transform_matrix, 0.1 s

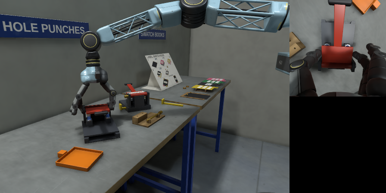R 927 209 105, -10 15 -98, 81 59 0, 97, tips 0 -63 176, 30 95 176, 0 57 178, -30 103 173. Base. Camera 488 941 378, 28 -92 -26, -96 -29 -1
matrix: -0.583 0.806 -0.105 0.927 0.793 0.592 0.147 0.209 0.180 0.002 -0.984 0.105; gripper: 0.097; thumb: 0.000 -0.063 0.176; index: 0.030 0.095 0.176; middle: 0.000 0.057 0.178; ring: -0.030 0.103 0.173
base: 0.000 0.000 0.000

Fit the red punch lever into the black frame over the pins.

matrix: -0.583 0.806 -0.107 0.927 0.793 0.592 0.146 0.209 0.180 0.000 -0.984 0.105; gripper: 0.110; thumb: 0.000 -0.073 0.176; index: 0.030 0.107 0.170; middle: 0.000 0.067 0.178; ring: -0.030 0.112 0.167
